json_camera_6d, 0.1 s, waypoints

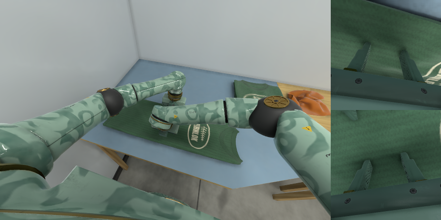R 11 101 608, 11 37 92, 95 22 -20, 56. L 38 31 667, -6 76 64, 95 23 -19, 56. Base. Head 17 52. Camera 1383, 0 -62 -78
{"right": {"position": [0.011, 0.101, 0.608], "rotation": [0.279, -0.902, 0.330, 0.955, 0.222, -0.198], "gripper": 0.056}, "left": {"position": [0.038, 0.031, 0.667], "rotation": [0.298, -0.602, 0.741, 0.953, 0.232, -0.194], "gripper": 0.056}, "base": [0.000, 0.000, 0.000], "head": [0.301, 0.901]}

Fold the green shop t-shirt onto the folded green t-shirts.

{"right": {"position": [0.011, 0.102, 0.611], "rotation": [0.279, -0.902, 0.330, 0.955, 0.222, -0.198], "gripper": 0.056}, "left": {"position": [0.038, 0.035, 0.670], "rotation": [0.295, -0.605, 0.740, 0.954, 0.232, -0.191], "gripper": 0.056}, "base": [0.000, 0.000, 0.000], "head": [0.301, 0.891]}
